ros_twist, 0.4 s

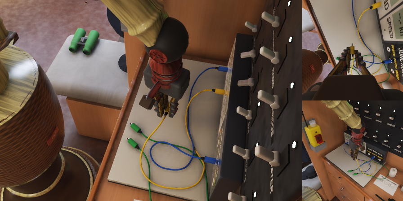R 542 84 990, 1 14 -99, 98 -21 -2, 14. Camera 638 -366 1648, -18 57 -80, 95 30 0

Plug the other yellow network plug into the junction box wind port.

twist: {linear: {x: 0.101, y: -0.172, z: -0.012}, angular: {x: 0.00, y: -0.01, z: -1.41}}
gripper: {position: 0.000}
